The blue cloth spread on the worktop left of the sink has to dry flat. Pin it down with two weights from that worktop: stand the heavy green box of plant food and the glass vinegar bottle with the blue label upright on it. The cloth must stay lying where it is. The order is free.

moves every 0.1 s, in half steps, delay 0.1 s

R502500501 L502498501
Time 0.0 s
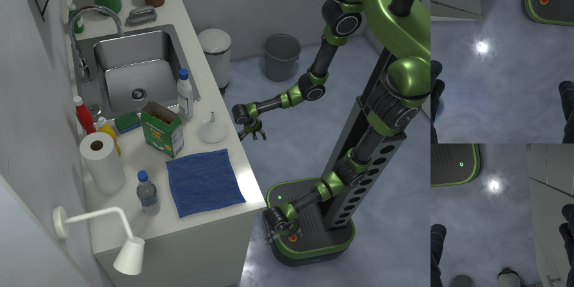C555 R552914547500600500402500481126t500425646i512574647m488574647e613826559 L581914415500600500598500519126t500575645i512426647m488426647e635826448

E498491
E492470
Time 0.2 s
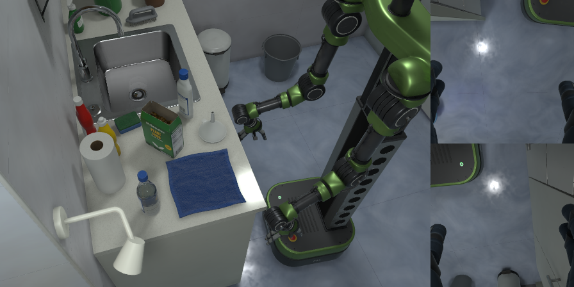C555 R552914547500600500402500481126t500425646i512574647m488574647e613826559 L581914415500600500598500519126t500575645i512426647m488426647e635826448

E487450
E485444
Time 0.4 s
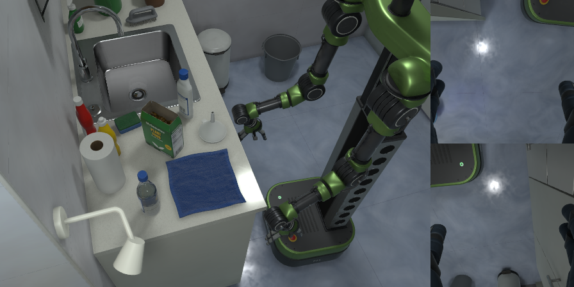C555 R552914547500600500402500481126t500425646i512574647m488574647e613826559 L581914415500600500598500519126t500575645i512426647m488426647e635826448

E489459
hold
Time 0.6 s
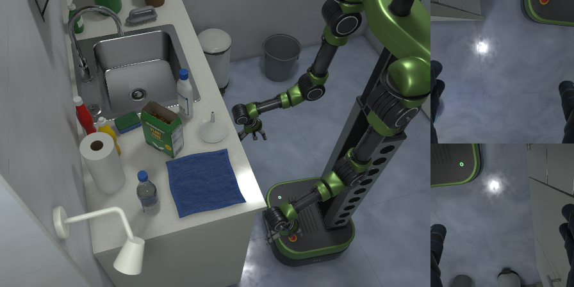C555 R552914547500600500402500481126t500425646i512574647m488574647e613826559 L581914415500600500598500519126t500575645i512426647m488426647e635826448

R502498501
hold
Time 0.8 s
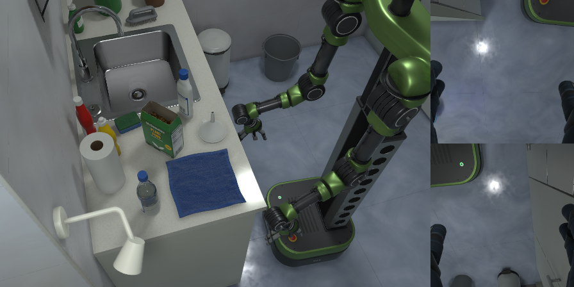C555 R552914547500600500402500481126t500425646i512574647m488574647e613826559 L581914415500600500598500519126t500575645i512426647m488426647e635826448

hold
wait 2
L494488492502496507500t500496500i500504500m500504500
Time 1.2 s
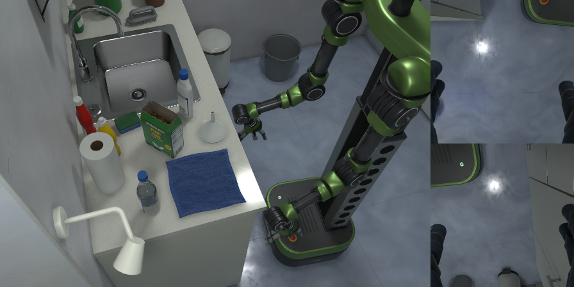C555 R552914547500600500402500481126t500425646i512574647m488574647e613826559 L581914415500600500598500519126t500575645i512426647m488426647e635826448

L484474483504492516500t500495500i500505500m500505500
L469454469506488526500t500495500i500505500m500505500
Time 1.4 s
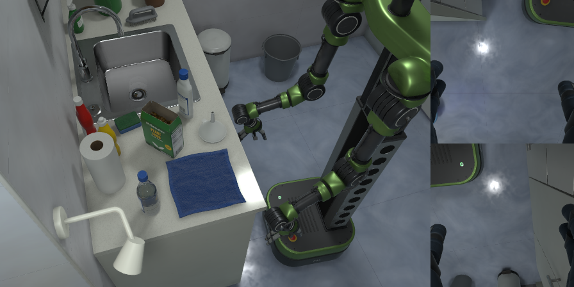C555 R552914547500600500402500481126t500425646i512574647m488574647e613826559 L580913414498600501598502520126t500573646i512428647m488428647e635826448

L457438460507482535500t500495500i500504500m500504500
L441420449510478542500i500502500m500502500
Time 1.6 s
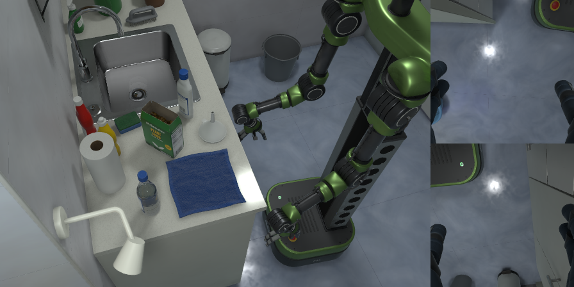C555 R552914547500600500402500481126t500425646i512574647m488574647e613826559 L577909412489599502597510524121t500570646i512431647m488431647e637826449

L430408444512474549500t500491503i500507502m500507502
L424402443512472551500t500498500i500502500m500502500
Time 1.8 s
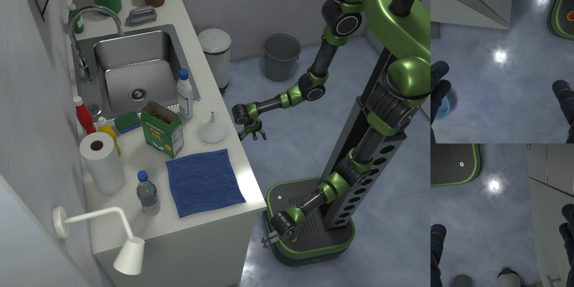C555 R552914547500600500402500481126t500425646i512574647m488574647e613826559 L571901407476597504592521531117t500567646i512433647m488433647e637826448

L422400444513472551500t500490502i500508502m500508502
L421398448514474547500t500480502i500515502m500515502
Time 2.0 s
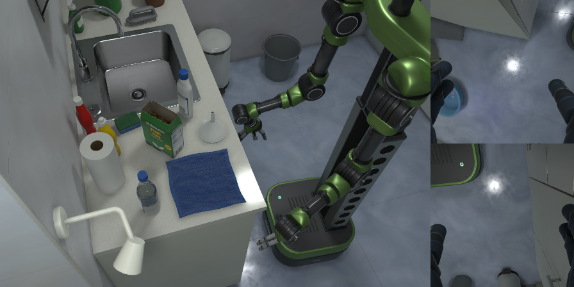C555 R552914547500600500402500481126t500425646i512574647m488574647e613826559 L564893402460592505585534540110t500564647i512436648m488436648e637826447

L420396450515474545500t500499500i500501500m500501500
L419394456516474543500t500509498i500494498m500494498
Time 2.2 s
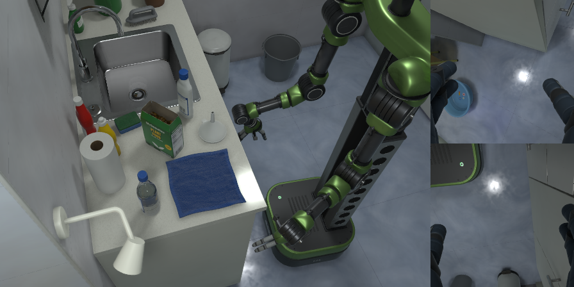C555 R552914547500600500402500481126t500425646i512574647m488574647e613826559 L556883397447585505575544549092t500553649i512444649m488444649e635826446

L418394460517474539500t500514497
L414392467519476538500
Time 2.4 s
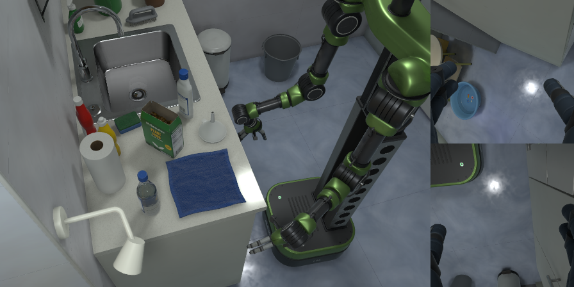C555 R552914547500600500402500481126t500425646i512574647m488574647e613826559 L548874393436577504565551557105t500561647i512439648m488439648e633826443

L412394475522476535500i500498499m500498499
L409396484525476531500
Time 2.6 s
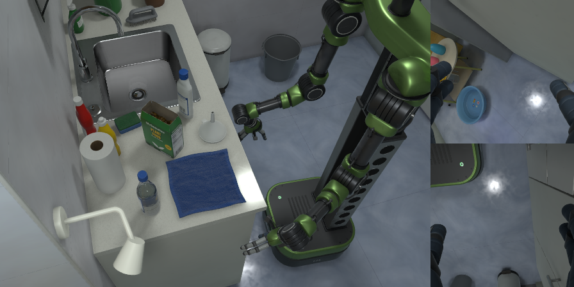C555 R552914547500600500402500481126t500425646i512574647m488574647e613826559 L540864390428569504554554565113t500565646i512436647m488436647e631825440

L406398494528478528500
L400402509529480524500
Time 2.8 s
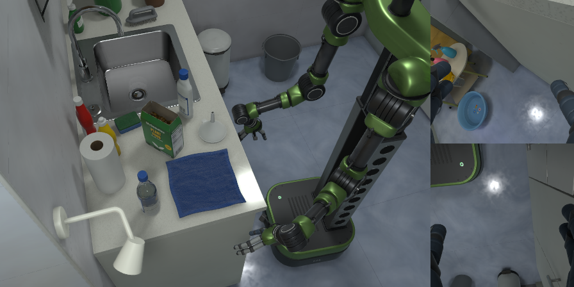C555 R552914547500600500402500481126t500425646i512574647m488574647e613826559 L531855388421562503544553573113t500566646i512435647m488435647e628824436

L397408523531480523500
L392418540532482519500
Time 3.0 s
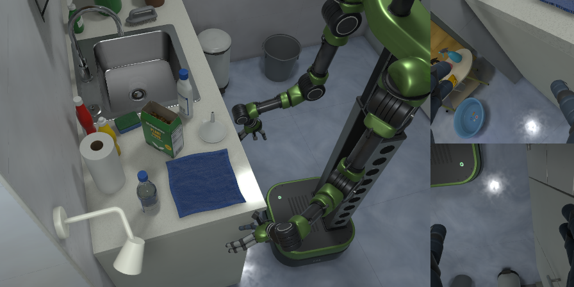C555 R552914547500600500402500481126t500425646i512574647m488574647e613826559 L522846389417556503536549580113t500566646i512435647m488435647e624823433

L391426552533482515500
L390436564532484511500
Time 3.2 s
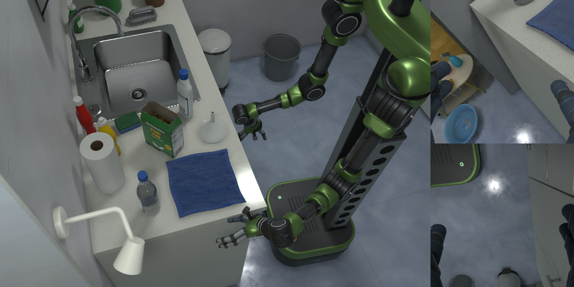C555 R552914547500600500402500481126t500425646i512574647m488574647e613826559 L512839393414551504528542586113t500566646i512435647m488435647e620822431

L390444572533484509500
L392454581532484511500
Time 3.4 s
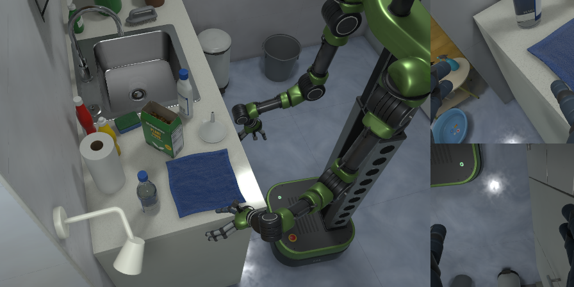C555 R552914547500600500402500481126t500425646i512574647m488574647e613826559 L502833398412548504523533592113t500566646i512435647m488435647e615820431

L393460586532484511500
L392466588530484512500
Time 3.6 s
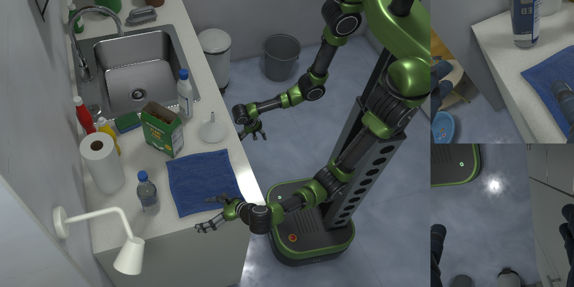C555 R552914547500600500402500481126t500425646i512574647m488574647e613826559 L492829405411545504517524596113t500566646i512435647m488435647e611819431

L395472586530482512500
L405478578526480513500
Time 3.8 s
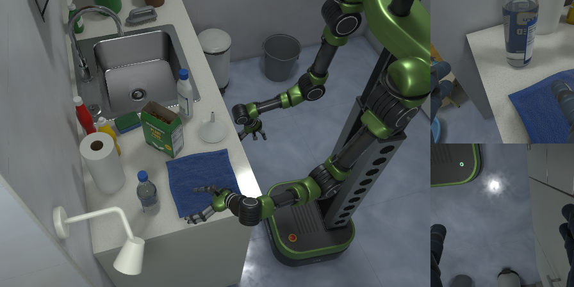C555 R552914547500600500402500481126t500425646i512574647m488574647e613826559 L481826413409542504511515598113t500566646i512435647m488435647e607817432

L418486567524480512500
L437490550518484511500
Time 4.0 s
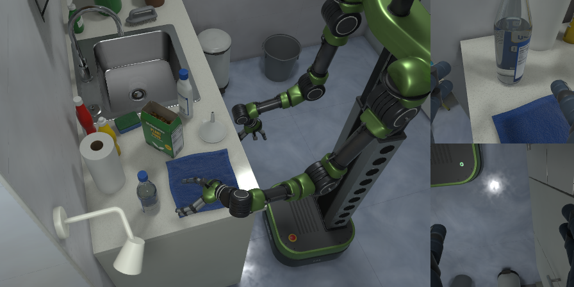C555 R552914547500600500402500481126t500425646i512574647m488574647e613826559 L473824420408538501505507600113t500566646i512435647m488435647e603816434

L456494534513488507500
L477496517
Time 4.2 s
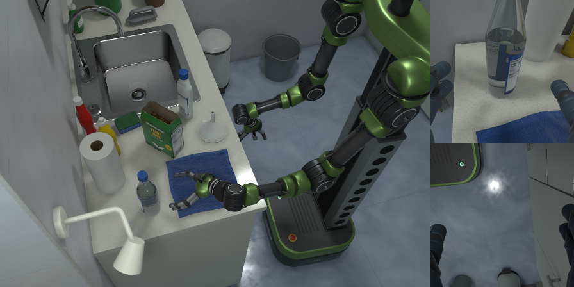C555 R552914547500600500402500481126t500425646i512574647m488574647e613826559 L467823424407536499500502600113t500566646i512435647m488435647e600815436

hold
hold
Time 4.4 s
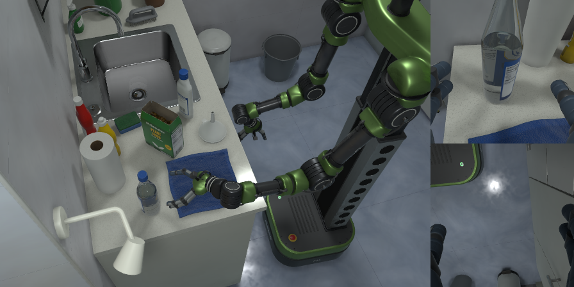C555 R552914547500600500402500481126t500425646i512574647m488574647e614826559 L465823426406535498498500600113t500566646i512435647m488435647e599815437

hold
hold
hold
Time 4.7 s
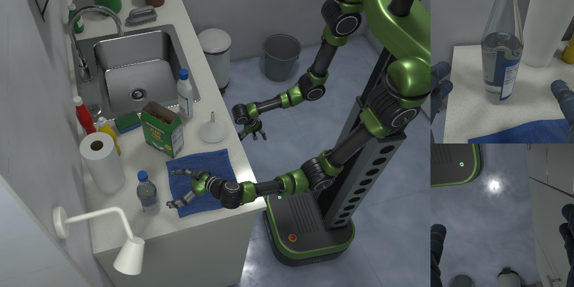C555 R552914547500600500402500481126t500425646i512574647m488574647e614826559 L465823426406535498498500600113t500566646i512435647m488435647e599815437

L503498503
hold
L504496501
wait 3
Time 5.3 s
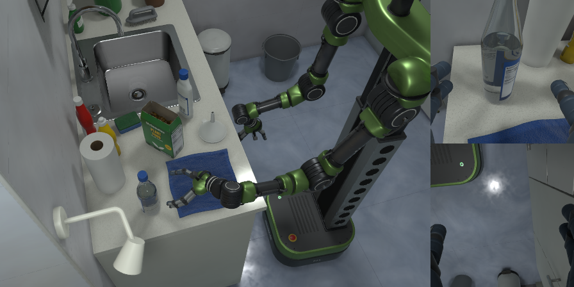C555 R552914547500600500402500481126t500425646i512574647m488574647e613826559 L465823426406535498498500600113t500566646i512435647m488435647e599815437

L492502500t500496500i500504500m500504500
L480504499t500492502i500507502m500507502
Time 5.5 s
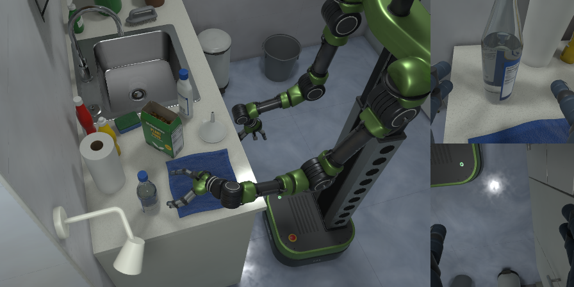C555 R552914547500600500402500481126t500425646i512574647m488574647e613826559 L465823426406535498498500600113t500566646i512435647m488435647e599815437

L461510498t500498500i500503500m500503500
L447514498499498502500t500491501i500508501m500508501
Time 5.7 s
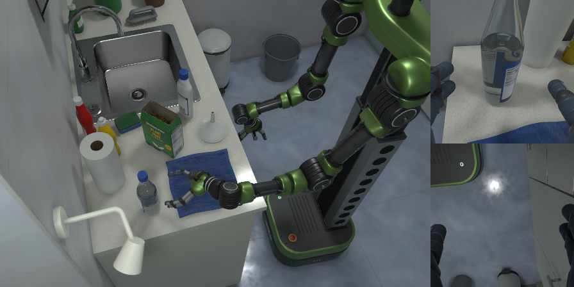C555 R552914547500600500402500481126t500425646i512574647m488574647e613826559 L462824425406535498498500600104t500561647i512440647m488440647e598814437

L433520497t500480501i500516501m500516501
L428522498t500498500i500502500m500502500
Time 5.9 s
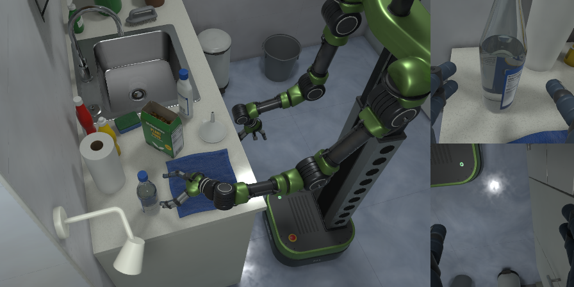C555 R552914547500600500402500481126t500425646i512574647m488574647e613826559 L457825425406534497497500600098t500558647i512443647m488443647e594812436

L435520497t500508498i500494499m500494499
L447516498
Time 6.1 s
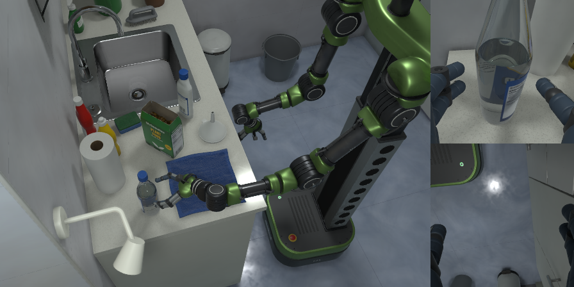C555 R552914547500600500402500481126t500425646i512574647m488574647e613826559 L450827425406534497497500600086t500551647i512448648m488448648e588807435

L463512501
L475508502
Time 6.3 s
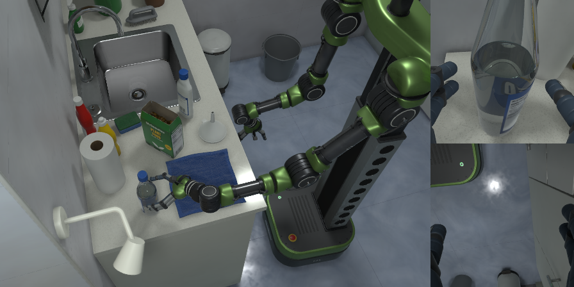C555 R552914547500600500402500481126t500425646i512574647m488574647e614826559 L445829425406534497497500600102t500560646i512441647m488441647e582803434

L487504501t500501500
hold
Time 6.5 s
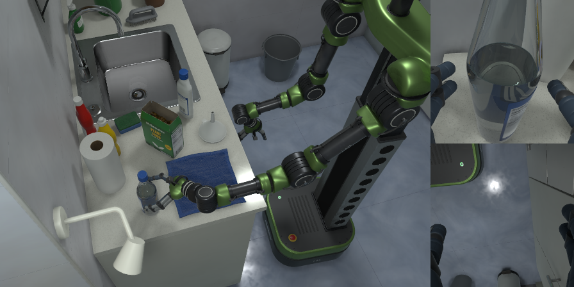C555 R552914547500600500402500481126t500425646i512574647m488574647e614826559 L443830425406534497497500600105t500562645i512440647m488440647e579800433

hold
hold
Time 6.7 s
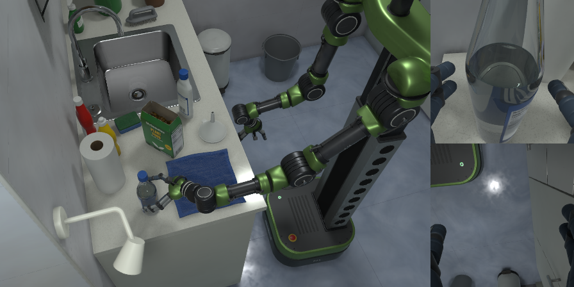C555 R552914547500600500402500481126t500425646i512574647m488574647e614826559 L442830425406534497497500600105t500562645i512440647m488440647e578799433

Lt500495500i500504500m500504500
hold
Lt500495500i500505500m500505500
Lt500495500i500505500m500505500
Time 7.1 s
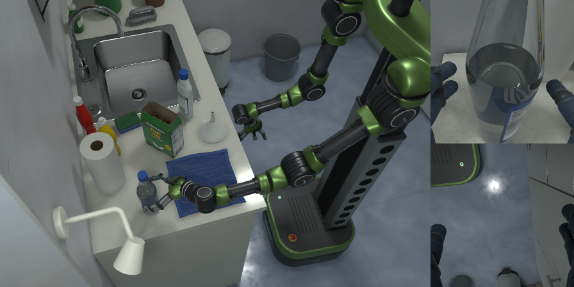C555 R552914547500600500402500481126t500425646i512574647m488574647e614826559 L442830425406534497497500600099t500559645i512442647m488442647e578799433

Lt500495500i500505500m500505500
Lt500495500i500505500m500505500
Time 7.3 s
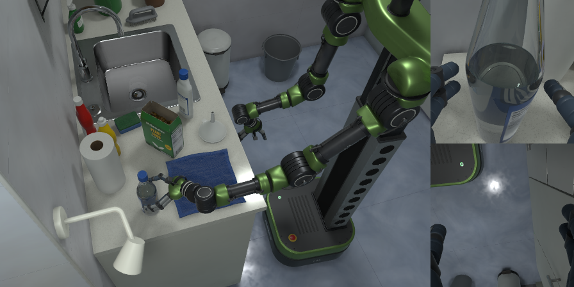C555 R552914547500600500402500481126t500425646i512574647m488574647e614826559 L442830425406534497497500600095t500557645i512445647m488445647e578799433

Lt500495500i500505500m500505500
Lt500495500i500505500m500505500
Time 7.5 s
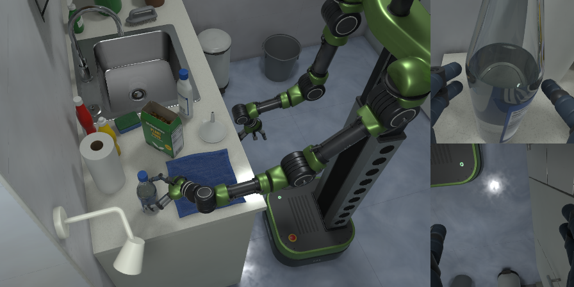C555 R552914547500600500402500481126t500425646i512574647m488574647e614826559 L442830425406534497497500600089t500553645i512448647m488448647e578799433

Lt500495500i500505500m500505500
Lt500495500i500505500m500505500
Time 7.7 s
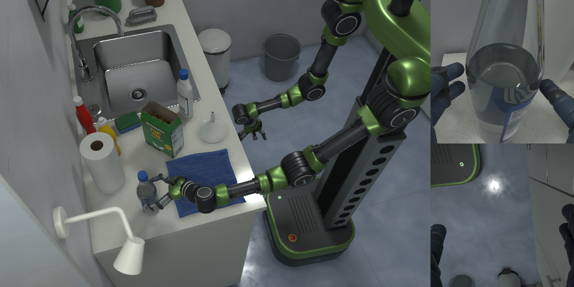C555 R552914547500600500402500481126t500425646i512574647m488574647e614826559 L442830425406534497497500600083t500551645i512450647m488450647e578799433

Lt500495500i500505500m500505500
Lt500495500i500505500m500505500
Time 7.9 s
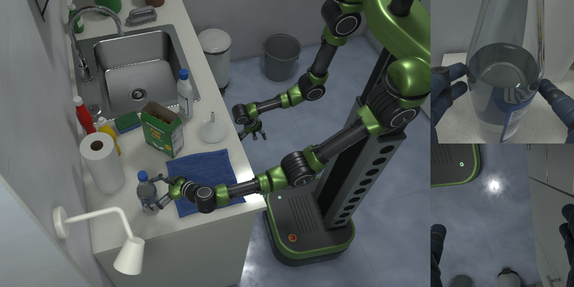C555 R552914547500600500402500481126t500425646i512574647m488574647e614826559 L442830425406534497497500600077t500548645i512453647m488453647e578799433

Lt500495500i500505500m500505500
Lt500495500i500505500m500505500
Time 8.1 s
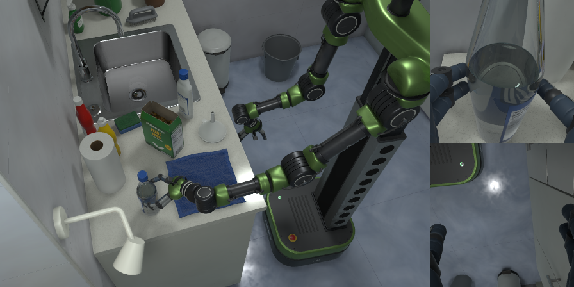C555 R552914547500600500402500481126t500425646i512574647m488574647e614826559 L442830425406534497497500600072t500545645i512456647m488456647e578799433

Lt500500501i500505500m500501500
Lt500489499i500508499m500508499
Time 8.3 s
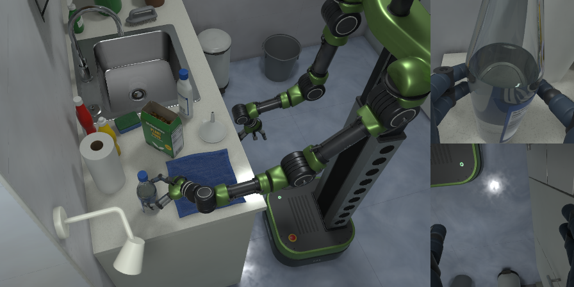C555 R552914547500600500402500481126t500425646i512574647m488574647e614826559 L442830425406534497497500600069t500544645i512458647m488457647e578799433

Lt500476496i500517498m500517498
Lt500466491i500523496m500525496
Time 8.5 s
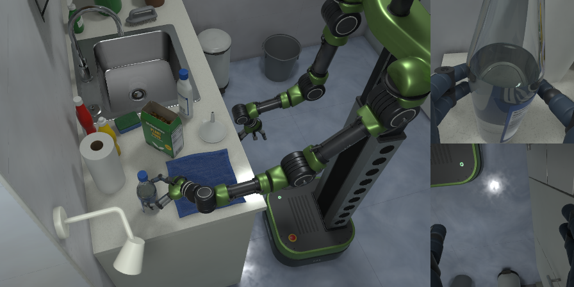C555 R552914547500600500402500481126t500425646i512574647m488574647e614826559 L442830424406534497497500600069t500544646i512459647m488458647e578799433

L502496501i500524496
L502488501t500468491i500526495m500527495
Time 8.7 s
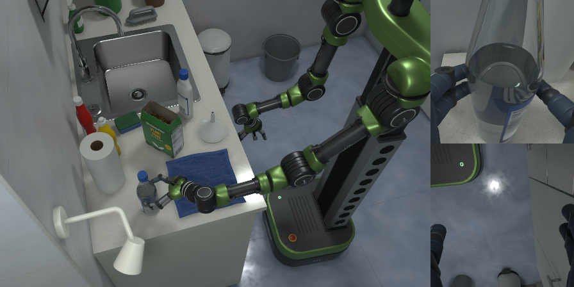C555 R552914547500600500402500481126t500425646i512574647m488574647e614826559 L442830425406534497497500600066t500541645i512459646m488458646e578799433

L504480501
L506466502t500469492
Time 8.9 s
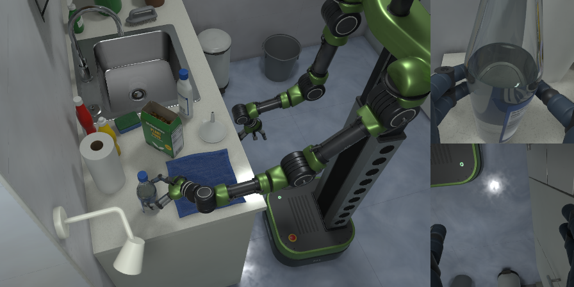C555 R552914547500600500402500481126t500425646i512574647m488574647e614826559 L442830425406534497497500600065t500541645i512459647m488458646e578799433

L508454502
L512456503
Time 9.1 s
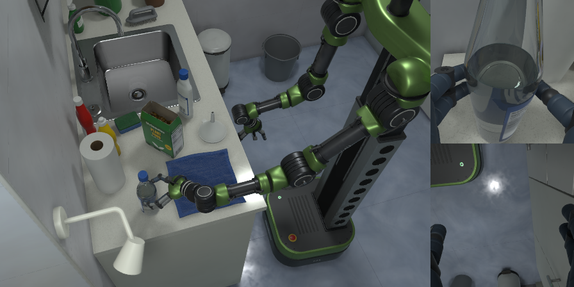C555 R551914547500600500402500481126t500425646i512574647m488574647e614826559 L442829424406535497497500600065t500541645i512459647m488458646e579799433

L514464504
L512476503500500500500
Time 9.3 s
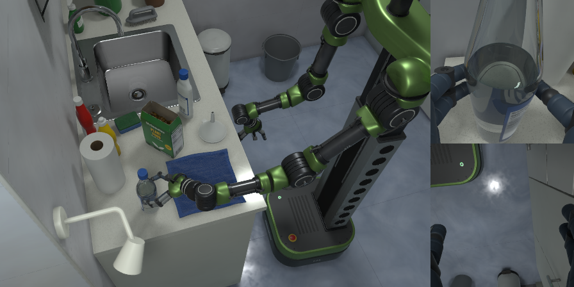C555 R552914547500600500402500481126t500425646i512574647m488574647e614826559 L443825425406534497497500600065t500541645i512459647m488458646e579800433

hold
hold
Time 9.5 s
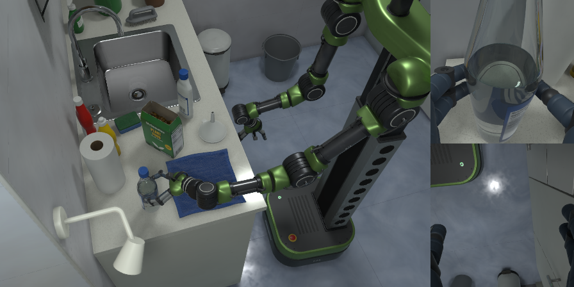C555 R552914547500600500402500481126t500425646i512574647m488574647e614826559 L444823425406534497497500600065t500541645i512459647m488458646e580801433

hold
hold
